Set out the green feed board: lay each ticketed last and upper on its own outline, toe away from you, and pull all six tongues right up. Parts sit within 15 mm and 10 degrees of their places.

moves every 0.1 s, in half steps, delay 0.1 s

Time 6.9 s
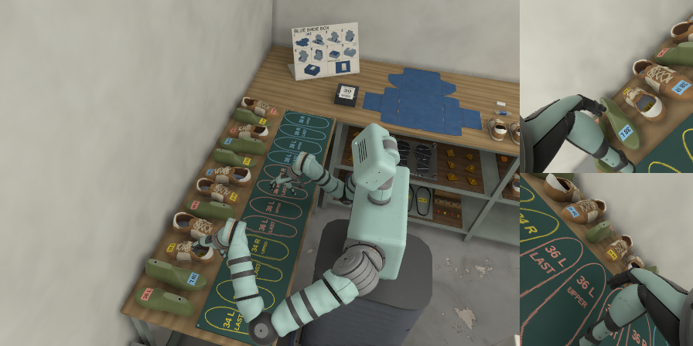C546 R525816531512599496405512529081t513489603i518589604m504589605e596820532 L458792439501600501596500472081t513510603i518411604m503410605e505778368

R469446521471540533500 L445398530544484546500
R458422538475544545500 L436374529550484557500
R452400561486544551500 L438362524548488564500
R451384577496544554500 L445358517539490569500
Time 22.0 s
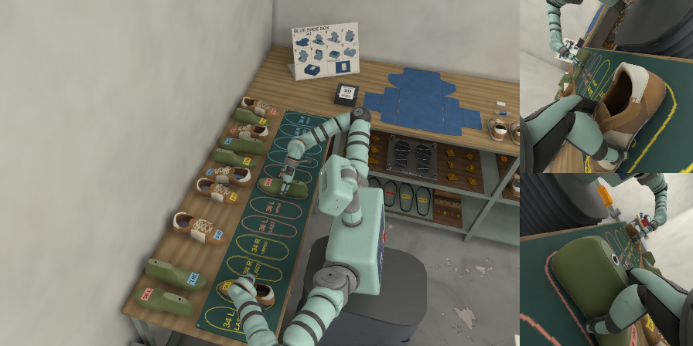C546 R529832552481598506472500404057t513506605i518575606m504577605e606756582 L489831425481598506471500404055t513494605i518427606m504426606e515761338

hold
R502498499t500521498i500487500m500491500 Lt500496500i500502500m500501500
Rt501500500i500499500m500499500 L501498497t501500500i500499500m500499500
R502484499t500499500i500501500m500501500 Lt500501500
R500466500t500499500i500502500m500502500 L502496499t500502500i500498500m500498500
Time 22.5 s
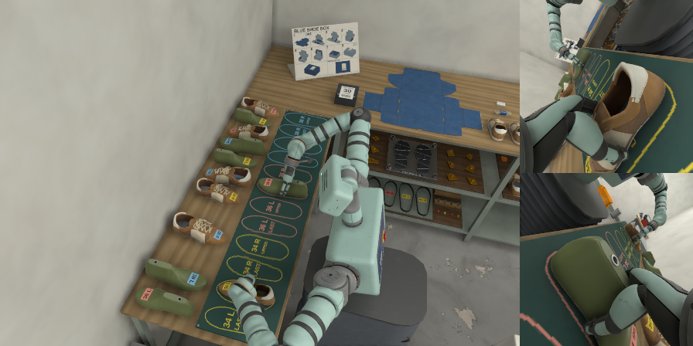C546 R529832552481598506472500404060t513504605i518575606m504577606e605756582 L488831425481598506471500404056t513495605i518427606m504426606e515761338

R499438498i500502500m500502500 L502480499t500503500i500498500m500497500
R496420499t500499500i500503501m500503500 L501460497t500503500i500497500m500496500
R480416505t500491499i500509499m500508500 L499434496t500509500i500491500m500491500
R462422511t500486498i500509498m500510500 L489414498t500510499m500490499
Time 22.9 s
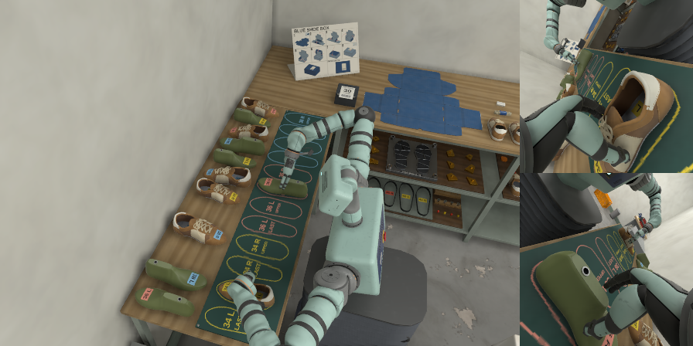C546 R528818552481598506472501404065t513503605i518580607m504580606e609753580 L488825425481598506471500404062t513498605i518423606m504422606e517760338

R441442519t500487498i500507498 L462416494i500492499
R423464523t500493499 L437430490t500504499
R416482525e419536522 L417456487500502500500m500499500
R414492526500502500500 L407478484
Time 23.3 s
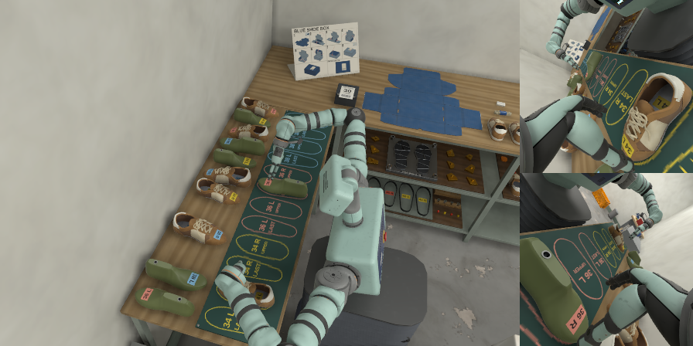C546 R516808556481598506472500404081t513489603i518587605m504589606e600758584 L481810423481598506471500404080t513507604i518414605m503414605e518757338

R413494524 L404492481
R413498524 L404498481
R413498524 L402498481501502502500
R414498526 L402498481
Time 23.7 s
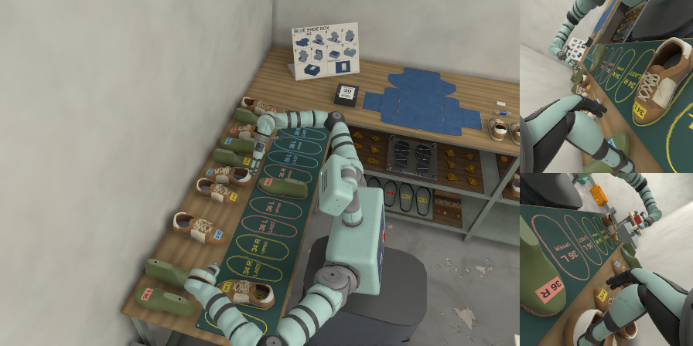C546 R494807562482598505472500404081t513489603i518589604m504589606e581765586 L456807419482598507470501405081t513508604i518413605m503413605e509759344

R414500526 L402500481
R416500525 L403500483499500503500
R423498523 L409500483
R433498521 L420500484
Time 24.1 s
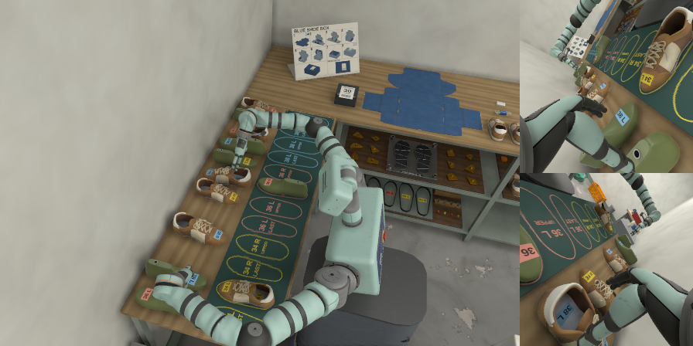C546 R475807568482598505472500404081t513489603i518589604m504589606e561769582 L435807416482598508468501405081t513508604i518413605m503413605e498762354

R450498515 L440498487499500503500
R467496509501502504500 L459498493
R485496505 L482498496
L497498499
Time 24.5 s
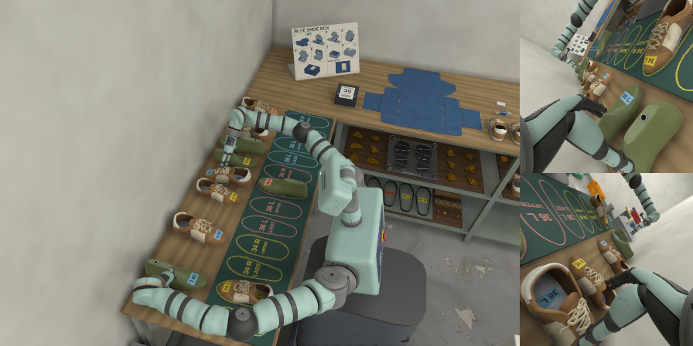C546 R464807571481598505471499404081t513489603i518589604m504589606e548770575 L422807414482598508468501405081t513508604i518413605m503413605e490765365

L504496499498500501500
hold
L502498499
hold
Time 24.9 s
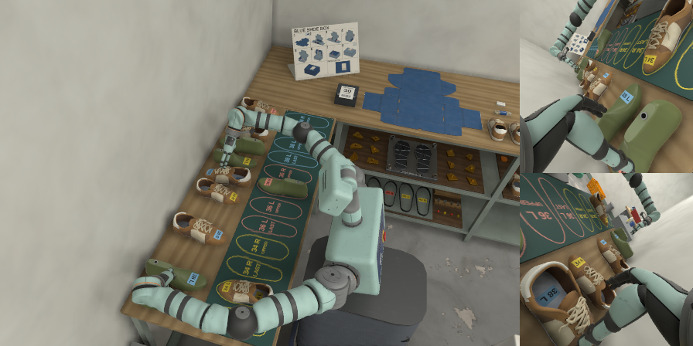C546 R464807571481598506471500404081t513489603i518589604m504589606e547770574 L422807413481598507468500405081t513508604i518413605m503413605e489765367

R502502499 L502502499
R498520501 L497520503
R492542501 L491544505
R490564501 L489566506498498501500
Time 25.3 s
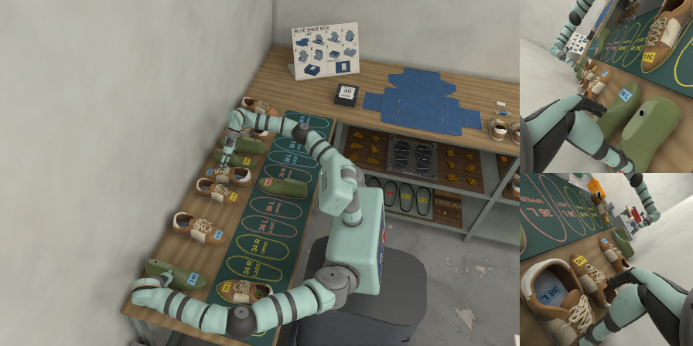C546 R464809571481598506471500404081t513489603i518589604m504589606e546771574 L421809414481598507468500405081t513508604i518413605m503413605e489766367

R494576500 L492578503
R498570501 L498574501
R502558499502500499500 L503562501501500502500
R506542498 L504544501e495522510
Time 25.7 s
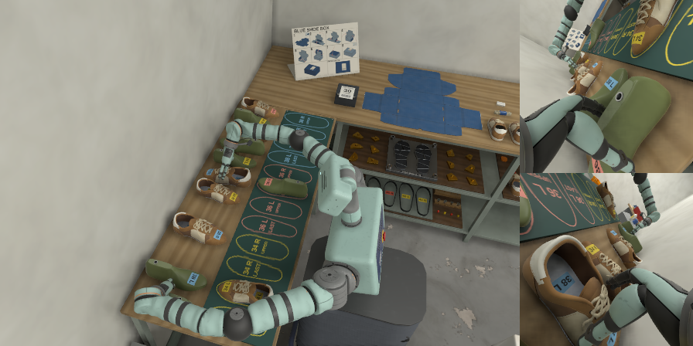C546 R461827572481598506471500404081t513489603i518589604m504589606e544779573 L419828414481598506469500405081t513508604i518413605m503413605e487774369

R506530498500500500500 L506530498e497514510
R504514499 L504514499
hold
hold
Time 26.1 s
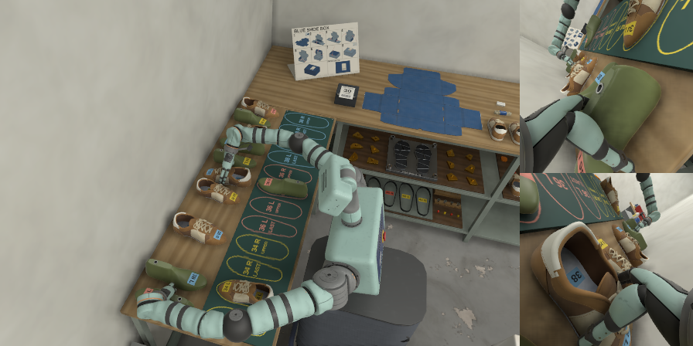C546 R461833572481598506471500404081t513489603i518589604m504589606e544783572 L419834414481598506469500405081t513508604i518413605m503413605e486777370

Ri500501500
hold
hold
L504496501
Ri499501500 L507494502
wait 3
